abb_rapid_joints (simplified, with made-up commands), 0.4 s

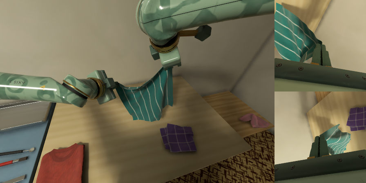R joints 133 17 -111 103 122 -112 23, 517 -118 1204, 54 -37 -76, -84 -16 -52, 2. L joints 104 43 -108 125 45 -65 51, 536 93 1086, 78 -34 -53, 62 41 67, 2. Torso joints 360. Base. Head 0 42. Camera 142 0 1403, 74 0 -67, 0 -100 0
T_ROB_R: MoveAbsJ [132.7,17.3,-110.5,103.1,121.8,-112.3,23.2], v10, fine, tool0;
T_ROB_R: g_MoveTo 1.8;
T_ROB_L: MoveAbsJ [104.0,43.2,-108.2,125.1,44.5,-65.3,51.3], v10, fine, tool0;
T_ROB_L: g_MoveTo 1.8;
Set_torso [360.0];
Set_base [0.0,0.0,0.0];
Set_head [0.0,42.0];

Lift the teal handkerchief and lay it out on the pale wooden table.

T_ROB_R: MoveAbsJ [129.0,23.9,-106.5,111.5,115.6,-105.2,29.8], v100, fine, tool0;
T_ROB_R: g_MoveTo 0.0;
T_ROB_L: MoveAbsJ [117.8,46.3,-115.0,124.1,64.2,-56.8,26.5], v150, fine, tool0;
T_ROB_L: g_MoveTo 0.0;
Set_base [-0.1,0.0,0.0];
